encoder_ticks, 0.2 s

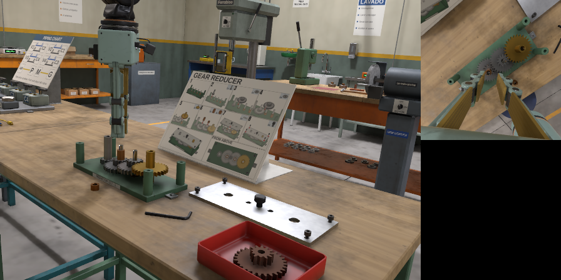R joints 8 22 124 0 33 38, 612 -77 136, 1 0 -100, -72 -70 -1, 34. Torso joints 81. Base. Camera 37 -883 356, 74 63 -24, 66 -75 7
2135,2302,3464,2050,2420,2480,34,81,0,0,2048

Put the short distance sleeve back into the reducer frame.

2156,2284,3502,2050,2405,2458,34,81,0,0,2048
